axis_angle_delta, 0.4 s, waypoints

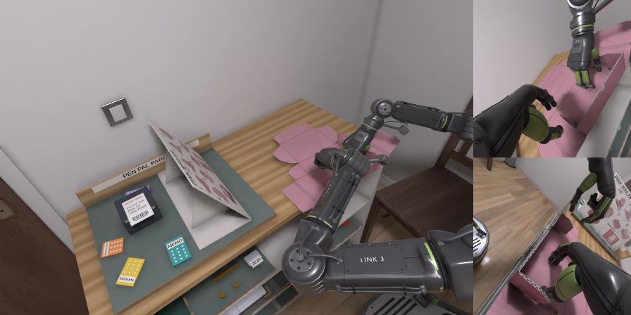R 516 -44 18, 7 1 -100, -7 100 0, 54, tips 15 13 125, 24 81 125, 6 82 125, -10 40 66, -21 39 59. L 487 124 98, 22 -4 -97, -88 43 -22, 40, tips 15 -19 125, 23 -74 125, 6 -74 125, -10 -40 66, -22 -39 59. Base. Camera 29 669 785, 68 -32 -66, -51 -85 -12

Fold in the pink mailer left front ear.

right position: -0.2 -0.1 -1.2; rotation: -0.76 0.65 -0.03 0.5; gripper: 5.9; thumb: 0.0 -0.2 0.0; index: 0.0 0.6 0.1; ring: 0.0 0.1 -0.1; little: -0.1 0.0 0.0
left position: 5.5 4.1 -2.2; rotation: -0.07 -0.44 -0.89 24.6; gripper: 3.9; thumb: 0.0 0.0 -0.1; index: 0.0 0.0 0.0; middle: 0.0 0.0 0.0; ring: 0.0 0.0 0.0; little: 0.0 0.0 0.0
base: 0.0 0.0 0.0
